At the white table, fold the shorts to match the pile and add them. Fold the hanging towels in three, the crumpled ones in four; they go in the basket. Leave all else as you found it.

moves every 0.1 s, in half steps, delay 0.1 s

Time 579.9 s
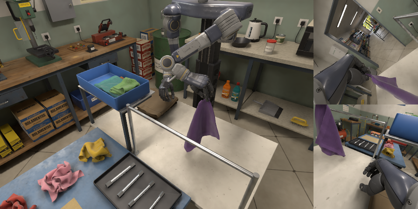C536 R511666494529589465442487419030t515525624i521569625m503569625r488569621l472571609e530650605 L547619422548588498429541557000t509461625i522450626m501447627r488453621l473451609e569548456

L517500473498500503500
L521500468499500504500
L522500469499500504500
L522502469498500503500e512500497
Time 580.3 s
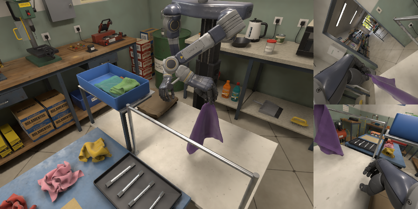C536 R511666494529589465442487419030t515525624i521569625m503569625r488569621l472571609e530650605 L550619416546589497428539557000t509461625i522450626m501447627r488453621l473451609e573549455

L521504471498500503500e510500497
L519502474499500504500
L520504475499500504500e519510491
L520510475498498506500e524520488
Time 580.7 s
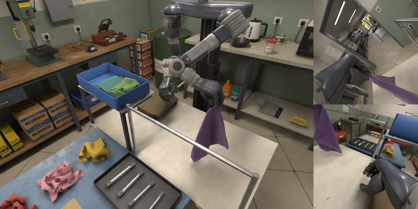C536 R511666494529589465442487419030t515525624i521569625m503569625r488569621l472571609e530650605 L555620409543590497426538556000t509461625i522450626m501447627r488453621l473451609e576548454

L522514476e521522488
L522522476498500503500
L520528480498500506500
L515528486498500506500
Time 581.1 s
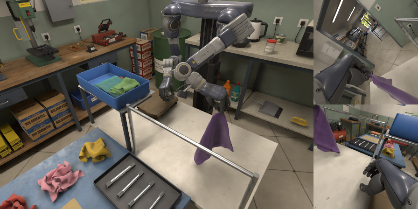C536 R511666494529589465442487419030t515525624i521569625m503569625r488569621l472571609e530650605 L559624403540591496425536555000t509461625i522450626m501447627r488453621l473451609e581552451

L508524496496500505500
L506520512498500503500
L506514526499500504500
L503512540
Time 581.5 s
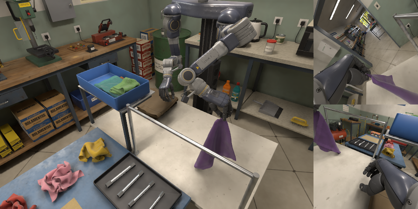C536 R511666493529589465442487419030t515525624i521569625m503569625r488569621l472571609e530650605 L562630401537593495423533555000t509461625i522450626m501447627r488453621l473451609e583555450

L503510547498498503500
L499508549e503492502
L495508548499500504500
L489506542
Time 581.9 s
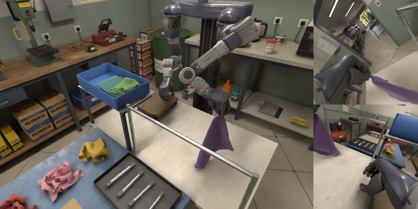C536 R511666494529589465442487419030t515525624i521569625m503569625r488569621l472571609e530650605 L562633410535594494422532554000t509461625i522450626m501447627r488453621l473451609e586554450

L486506537500500503500
L480504535501498506500
L478504534e486500502
L477502535500500503500e476492505
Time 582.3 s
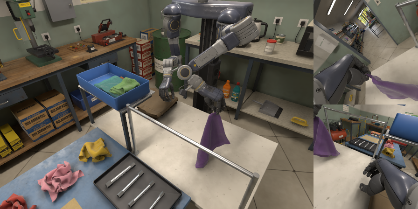C536 R511666494529589465442487419030t515525624i521569625m503569625r488569621l472571609e530650605 L559635418531595495421529554000t509461625i522450626m501447627r488453621l473451609e586554450

L474502536499500504500e476492505
L473500534501500506500
L473500530501500506500
L473500527
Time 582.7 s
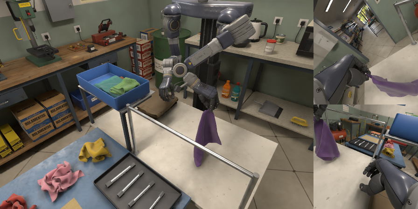C536 R511666494529589465442487419030t515525624i521569625m503569625r488569621l472571609e530650605 L553636425528596495420527554000t509461625i522450626m501447627r488453621l473451609e582553451

L471500526499500504500
L469500522499498504500
L466498520499498504500
L464498516499500504500
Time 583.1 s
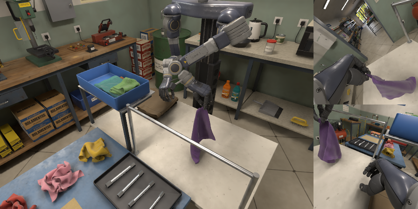C536 R511666494529589465442487419030t515525624i521569625m503569625r488569621l472571609e530650605 L547636430526597495419524553000t509461625i522450626m501447627r488453621l473451609e578554451

L462498512499500504500e471504506
L464498509500500503500
L465498507500500503500
L472500504500500503500
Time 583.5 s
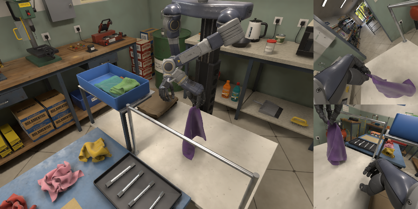C536 R511666494529589465442487419030t515525624i521569625m503569625r488569621l472571609e530649605 L538636432523597495418522553000t509461625i522450626m501447627r488453621l473451609e572556453

L480498503500500503500
L489498505
hold
hold
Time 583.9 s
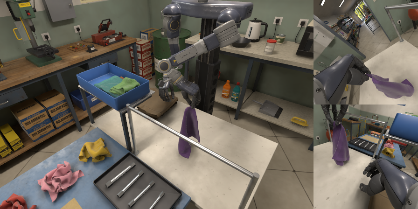C536 R511666494529589465442487419030t515525624i521569625m503569625r488569621l472571609e530649605 L534636432521598495418521553000t509461625i522450626m501447627r488453621l473451609e569557453

hold
hold
hold
hold
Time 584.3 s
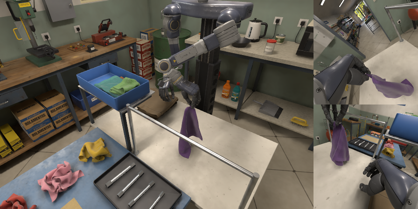C536 R511666494529589465442487419030t515525624i521569625m503569625r488569621l472571609e530649605 L534636433521598495418521553000t509461625i522450626m501447627r488453621l473451609e569557453

hold
hold
hold
hold
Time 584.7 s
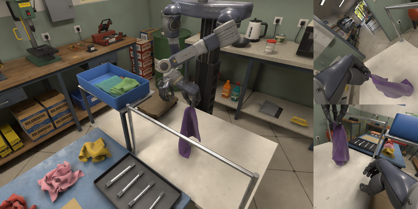C536 R511666494529589465442487419030t515525624i521569625m503569625r488569621l472571609e530649605 L534636433521598495418521553000t509461625i522450626m501447627r488453621l473451609e569557453

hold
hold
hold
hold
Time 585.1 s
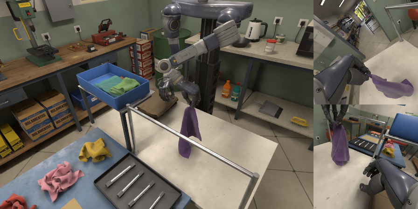C536 R511666494529589465442487419030t515525624i521569625m503569625r488569621l472571609e530649605 L534636433521598495418521553000t509461625i522450626m501447627r488453621l473451609e569557453

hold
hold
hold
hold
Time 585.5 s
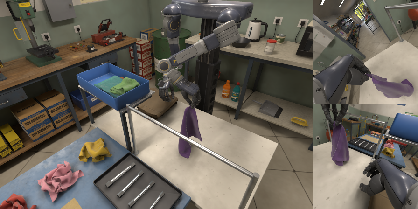C536 R511666494529589465442487419030t515525624i521569625m503569625r488569621l472571609e530649605 L534636433521598495418521553000t509461625i522450626m501447627r488453621l473451609e569557453

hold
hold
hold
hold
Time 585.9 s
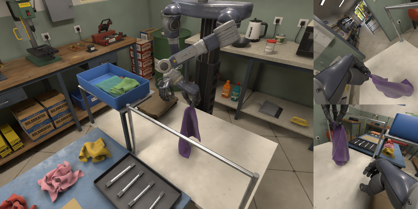C536 R511666494529589465442487419030t515525624i521569625m503569625r488569621l472571609e530649605 L534636433521598495418521553000t509461625i522450626m501447627r488453621l473451609e569557453

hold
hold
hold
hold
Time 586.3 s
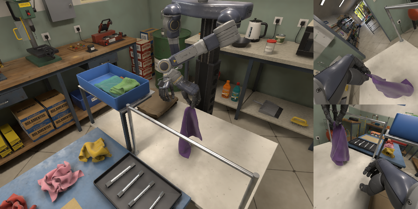C536 R511666494529589465442487419030t515525624i521569625m503569625r488569621l472571609e530649605 L534636433521598495418521553000t509461625i522450626m501447627r488453621l473451609e569557453

Re483504500
hold
Re479502502
hold
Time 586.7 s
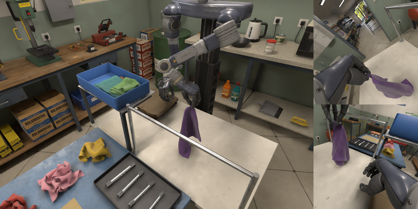C536 R511666494529589465443487419030t515525624i521569625m503569625r488569621l472571609e528650605 L534636433521598495418521553000t509461625i522450626m501447627r488453621l473451609e569557453

Re483500500
hold
hold
Re487502501
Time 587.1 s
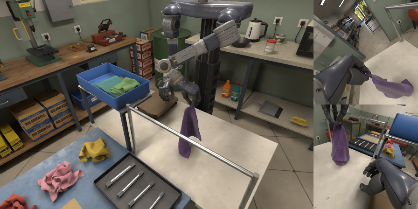C536 R511666494529589465443487419030t515525624i521569625m503569625r488569621l472571609e525650606 L534636433521598495418521553000t509461625i522450626m501447627r488453621l473451609e569557453

hold
hold
Re488500499
hold
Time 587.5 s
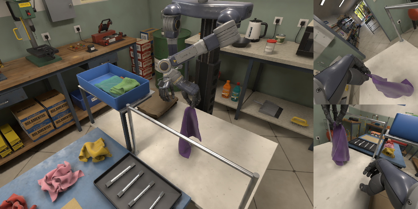C536 R511666494529589465442487419030t515525624i521569625m503569625r488569621l472571609e524650606 L534636433521598495418521553000t509461625i522450626m501447627r488453621l473451609e569557453

hold
hold
Re488500499
hold
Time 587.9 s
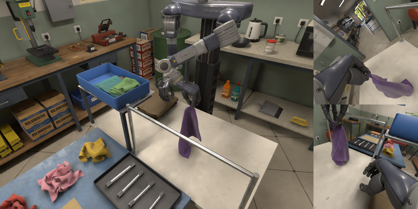C536 R511666494529589465442487419030t515525624i521569625m503569625r488569621l472571609e522650607 L534636433521598495418521553000t509461625i522450626m501447627r488453621l473451609e569557453

hold
hold
Re488500499
Rt500495500i500504500m501504500r500505500l500505500
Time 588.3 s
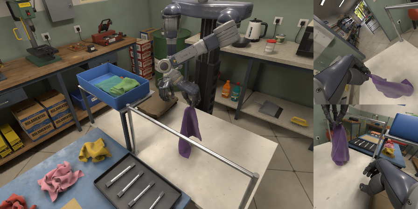C536 R511666494529589465442487419030t515525624i521569625m503569625r488569621l472571609e521650607 L534636433521598495418521553000t509461625i522450626m501447627r488453621l473451609e569557453

R506498502500504497500t500494500i500505500m501505500 L500500503499500502500
R508500503498512496500 L499502504
R512500504497516493500 L500504507
R515500503497520493500 L499506509500500503500
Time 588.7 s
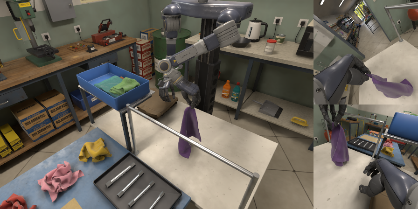C536 R512666494529588464439488422039t515520624i521574625m504574625r488574621l472576609e519650608 L533637433521598495418520553000t509461625i522450626m501447627r488453621l473451609e569557453

R516502505497522493500 L497506510499500504500
R519504504497524493500 L497506510499500504500
R519506501497526490500 L497508510
R520504500496526492500 L496508512500500503500
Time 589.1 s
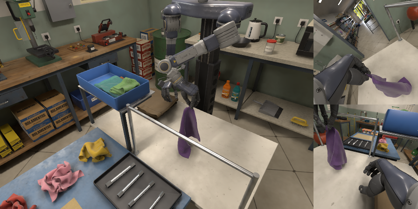C536 R515666494527586457426490433040t515519624i521574625m504574625r488574621l472576609e518650609 L533638434518598495417518553000t509461625i522450625m501447627r488453621l473451609e569558453

R520504500496526492500 L493506513501500506500
R518504498496526492500 L495504514501500506500
R520504497496524495500 L495504514501500506500
R519504494496524495500 L495504514e496498502
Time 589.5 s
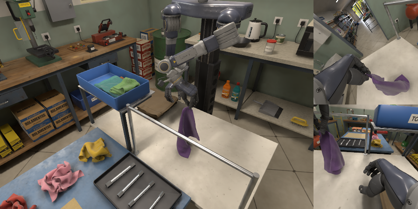C536 R519668493523583450414493449040t515519624i521574625m504574625r488574621l472576609e517650607 L531640437515599495417516553000t509461625i522450625m501447627r488453621l473451609e569559453

R519504494495526494500 L495502514502500504500e493498503
R517504493495526494500 L492500514501500506500
R519506494496526495500 L493500517501500506500
R520506492495526496500 L493502517501500506500
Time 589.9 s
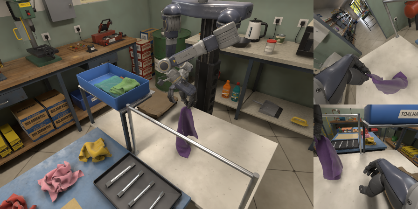C536 R522669491516581443406495467040t515519624i521574625m504574625r488574621l472576609e518651602 L530641439512599496416512553000t509461625i522451625m501447627r488453621l473451609e569559453

R521506491495526496500 L492502519501498506500
R523506489495526496500 L492502519501498506500
R521506488495526496500 L490500520501500506500
R521508488495524496500e525496462 L490500520503500507500
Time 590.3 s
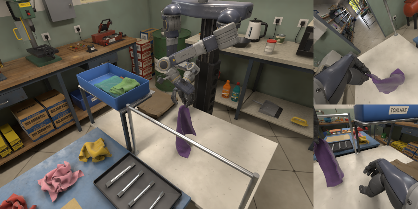C536 R527670488506578438401497487040t515519624i521574625m504574625r488574621l472576609e520651594 L528642443508600497415509553000t509461625i522451625m501447627r488453621l473451609e569559453

R524508488495524496500 L489500522503500507500
R524508488494526498500 L489500522503500507500
R521506488494526498500 L489500522
R521506488494522498500 L489500519502500504500
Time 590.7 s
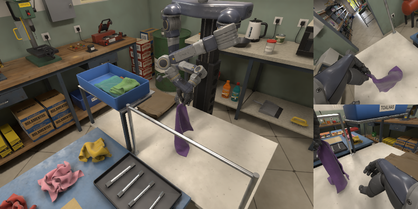C536 R531672485495575434400499506040t515519624i521574625m504574625r488574621l472576609e526649585 L525642447503600498415504553000t509461625i522451625m501447627r488453621l473451609e569560453

R515504489496518499500 L490498517503500507500
R512504494498512499500 L493498513e499494502
R506502499498506499500 L497498508
hold
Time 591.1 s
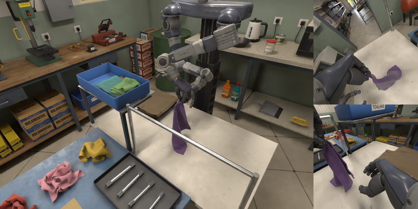C536 R534673482486573433402500520040t515519624i521574625m504574625r488574621l472576609e531647578 L523642450500600500415500553000t509461625i522451625m501447627r488453621l473451609e568560453

hold
hold
hold
hold
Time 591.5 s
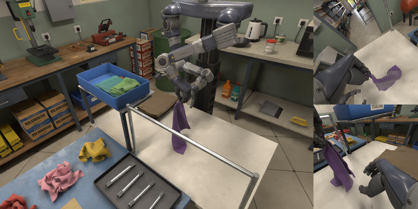C536 R534673482486573433402500521040t515519624i521574625m504574625r488574621l472576609e531647577 L523642450500600500415500553000t509461625i522451625m501447627r488453621l473451609e568560453

hold
hold
hold
hold
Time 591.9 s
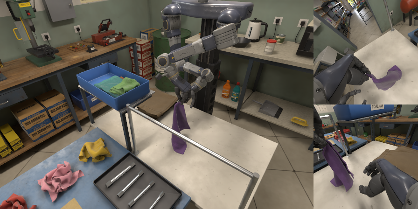C536 R534673482486573433402500521040t515519624i521574625m504574625r488574621l472576609e531647577 L523642450500600500415500553000t509461625i522451625m501447627r488453621l473451609e568560453

hold
hold
hold
hold
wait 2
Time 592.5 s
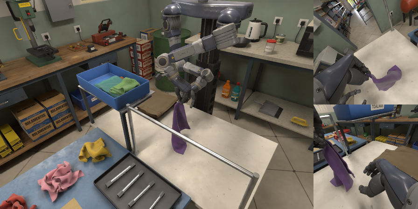C536 R534673482486573433402500521040t515519624i521574625m504574625r488574621l472576609e531647577 L523642450500600500415500553000t509461625i522451625m501447627r488453621l473451609e568560453

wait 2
R497502498497500500500t500504500i500496500m500497500r500496500l500495500
R495508494493500503500t500505500i500495500m500496500l500494500
R491512489489498502500t500505500m500496500r500496500
R487516483483498503500t500504500i500496500m500496500r500496500
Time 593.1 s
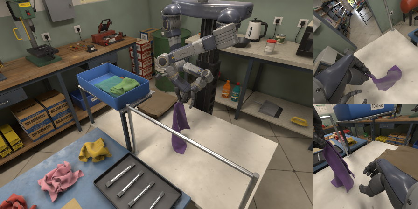C536 R534674481486571432402500521035t515522624i521571625m504572625r488571621l472572609e531647577 L523642450500600500415500553000t509461625i522451625m501447627r488453621l473451609e568560453

R485518479482498504500t501504499i500498499m499500500
R485518479482498504500t502516496i500492498m500497499
R485518479482498502500t500503500i500498500m500499500
R485520479482498502500t501511497i500494499m500496499
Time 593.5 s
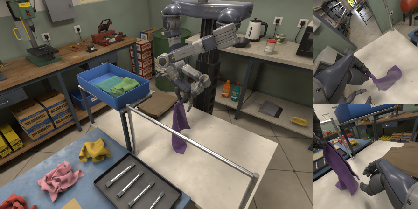C536 R530678476485562423402500519023t516530623i521566624m504569625r488568621l472570609e529648578 L523642450500600500415500553000t509461625i522451625m501447627r488453621l473451609e568560453

R485518479482498504500t499496502i500502501m500501501
R486516482483498503500t499493502i500504501m500500501
R489514487486498502500
R491510491492498501500
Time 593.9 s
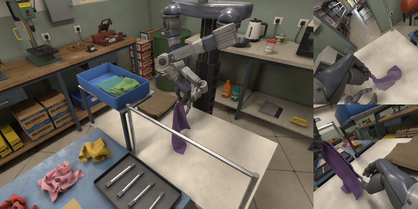C536 R527681471485551415402500518020t515532624i521565625m504568625r488568621l472570609e528648577 L523642450500600500415500553000t509461625i522451625m501447627r488453621l473451609e568560453

R496504495494500501500t500498500
R500498500
R500498503500500500500
hold
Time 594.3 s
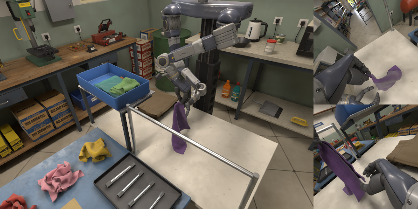C536 R526683469485547413402500518026t515527624i521567625m504567625r488568621l472570609e528647576 L523642450500600500415500553000t509461625i522451625m501447627r488453621l473451609e568560453

hold
R497498500
R494500498
R492502494
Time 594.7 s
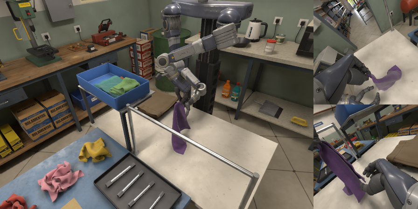C536 R526683468485547413402500517026t515526624i521567625m504567625r488568621l472570609e528647576 L523642450500600500415500553000t509461625i522451625m501447627r488453621l473451609e568560453

R489504492503500500500
R485504489
R485504489
R485504489502500501500
